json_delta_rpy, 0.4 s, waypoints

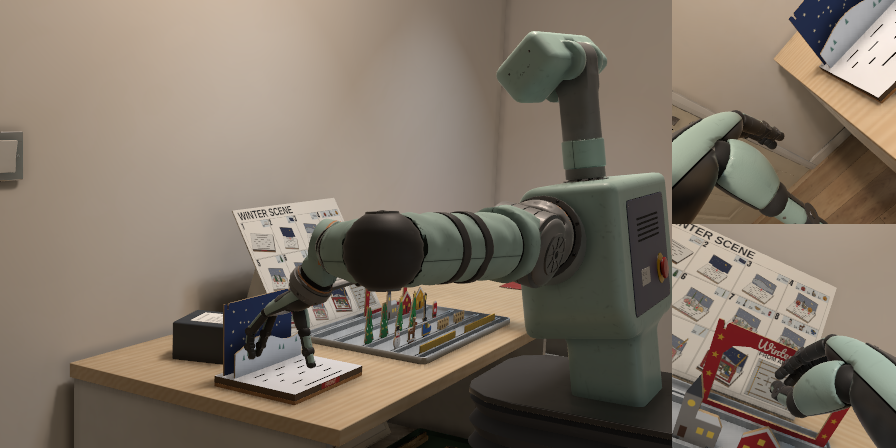R 600 -518 117, 43 37 -82, 90 -20 38, 8, tips 17 45 99, 18 66 106, 4 66 105. L 403 309 125, -1 0 -100, -100 0 1, 81, tips 13 10 103, 18 -89 104, 3 -90 105. Base. Camera -370 1470 508, 51 -85 -13, -86 -51 4

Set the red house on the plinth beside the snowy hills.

{"right": {"position": {"x": -7.2, "y": -9.7, "z": -35.6}, "rotation": {"roll": 0.2, "pitch": -0.3, "yaw": -0.2}, "grip": 0.09, "thumb": {"thumb_x": -0.1, "thumb_y": 0.1, "thumb_z": -0.1}, "index": {"index_x": 0.0, "index_y": 0.2, "index_z": 0.0}, "middle": {"middle_x": 0.0, "middle_y": -0.1, "middle_z": -0.1}}, "left": {"position": {"x": 0.1, "y": 0.4, "z": -0.1}}}
